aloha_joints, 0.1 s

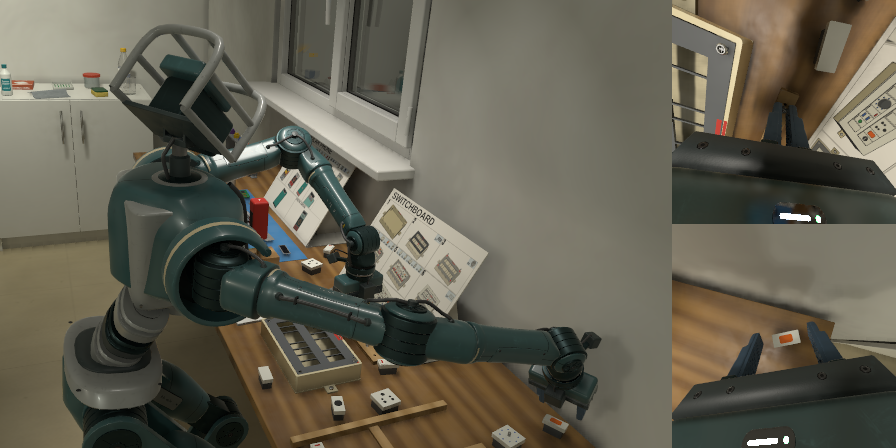R joints 86 46 -101 41 -60 53 -42, 667 -438 70, 47 24 -85, 46 -89 0, 62. L joints 105 7 -123 91 -74 60 -6, 438 3 39, 0 1 -100, 99 15 1, 7. Torso joints 271. Base. Camera -194 -1115 814, 41 83 -38, 91 -41 9
[1.832, 0.119, -2.152, 1.592, -1.289, 1.039, -0.097, 0.07, 1.497, 0.799, -1.770, 0.708, -1.047, 0.925, -0.734, 0.57, 0.271, 0.000, 0.000, 0.000]

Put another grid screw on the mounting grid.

[1.902, 0.157, -2.125, 1.697, -1.272, 1.063, -0.047, 0.00, 1.497, 0.799, -1.770, 0.708, -1.047, 0.926, -0.734, 0.57, 0.271, 0.000, 0.000, 0.000]
